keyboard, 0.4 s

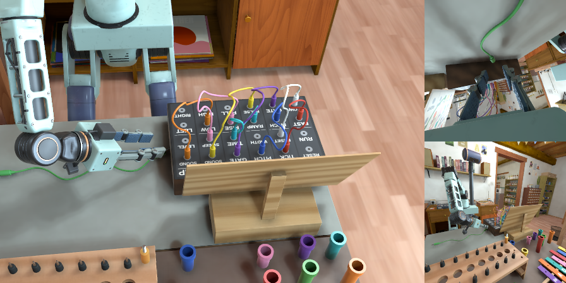R -103 876 733, 69 53 50, -59 0 81, 42. Base. Camera 933, 4 76 65, 100 -5 0

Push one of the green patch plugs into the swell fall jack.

> d2 f4 w1 x21
